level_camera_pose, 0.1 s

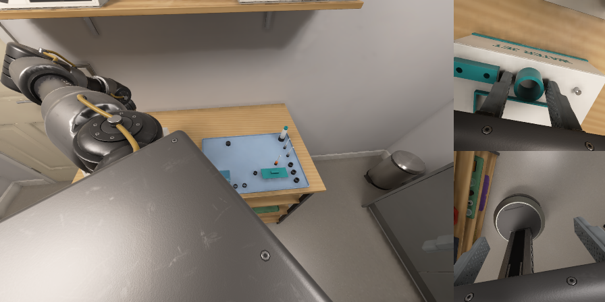R 409 341 -12, 0 100 0, 62 0 -78, 110. L -432 651 551, 0 100 0, -99 0 -12, 45. Base. Head 52 54. Camera 753, 0 81 59, 100 0 0
R602585247500600500562500422110 L392663388500600500401500488045 B500500500 E500500

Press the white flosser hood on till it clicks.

L392663390500600500401500488045 E499500
